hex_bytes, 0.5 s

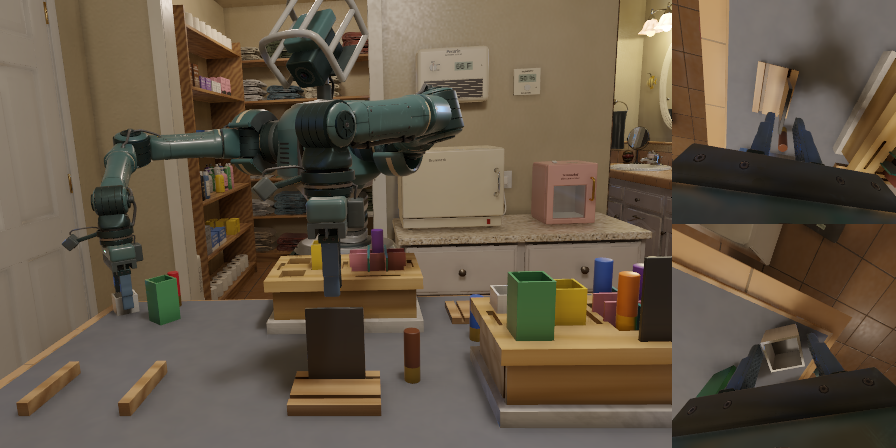R -461 328 996, 1 100 0, -55 1 83, 62. L -13 201 640, 0 100 1, 7 -1 100, 26. Base. Camera 365, -1 18 98, 100 4 0

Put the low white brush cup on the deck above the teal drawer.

7FE801805800800800D1C800800800800800800C34800800800
